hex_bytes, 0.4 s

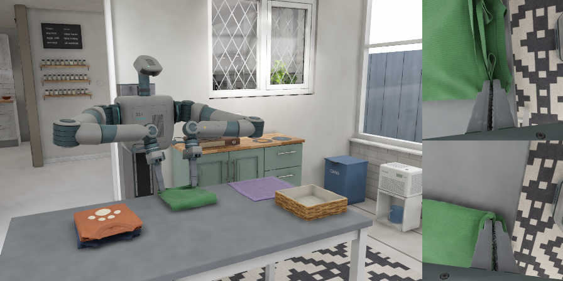R -225 485 1420, 23 95 -22, -37 29 88, 3. L -88 485 1485, 4 95 -31, -44 29 85, 3. Base. Camera 517, 0 19 98, 100 1 0

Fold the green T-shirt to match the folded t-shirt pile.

7FF80B80E8007F47F7FFF805802804800800800FFF800800800
